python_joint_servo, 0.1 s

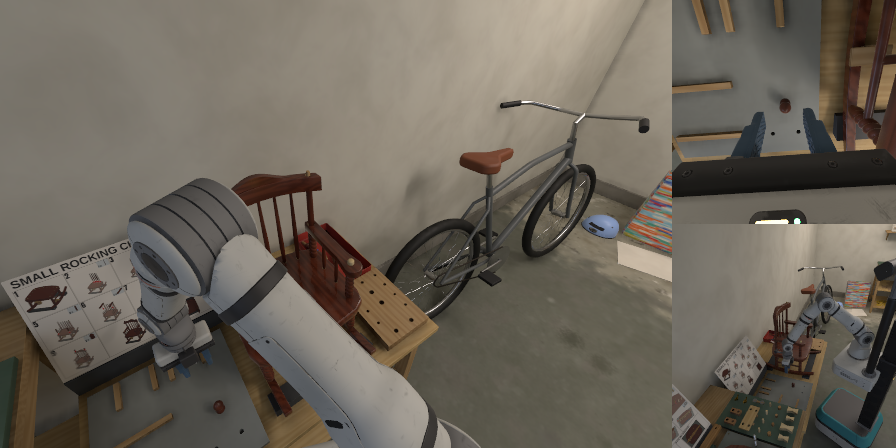R joints -49 43 106 0 31 25, 407 393 180, 0 0 -100, 40 -92 0, 43. Torso joints 485. Base. Camera 7 133 907, 75 -16 -64, -20 -98 0
arm.servo_j([-0.847, 0.756, 1.843, 0.003, 0.547, 0.435])
arm.gripper.move(0.043)
torso.move(0.485)
base.move(0.000, 0.000, 0.000)

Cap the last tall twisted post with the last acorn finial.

arm.servo_j([-0.873, 0.819, 1.911, 0.007, 0.416, 0.457])
